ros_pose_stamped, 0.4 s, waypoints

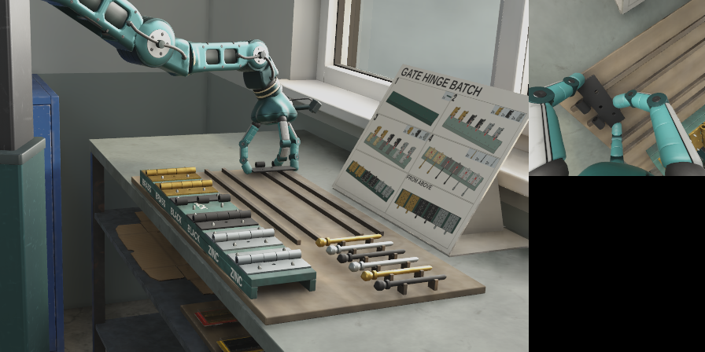R 451 -460 38, -30 -14 -94, -80 57 17, 69, tips 0 -61 152, 3 1 140, -56 32 152. Base. Camera -1248 -491 476, 96 3 -26, 5 -100 5
pose: {position: {x: 0.4508, y: -0.4597, z: 0.0382}, orientation: {x: 0.463, y: -0.870, z: -0.011, w: 0.169}}
gripper: {position: 0.0692}
thumb: {thumb_x: 0.0000, thumb_y: -0.0611, thumb_z: 0.1521}
index: {index_x: 0.0025, index_y: 0.0014, index_z: 0.1397}
middle: {middle_x: -0.0560, middle_y: 0.0324, middle_z: 0.1520}
base: {forward: 0.0000, left: 0.0000, turn_left: 0.000}

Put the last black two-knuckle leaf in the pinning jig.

pose: {position: {x: 0.4460, y: -0.4593, z: 0.0822}, orientation: {x: 0.463, y: -0.870, z: -0.008, w: 0.171}}
gripper: {position: 0.0538}
thumb: {thumb_x: 0.0000, thumb_y: -0.0199, thumb_z: 0.1443}
index: {index_x: 0.0015, index_y: 0.0004, index_z: 0.1387}
middle: {middle_x: -0.0021, middle_y: 0.0034, middle_z: 0.1360}
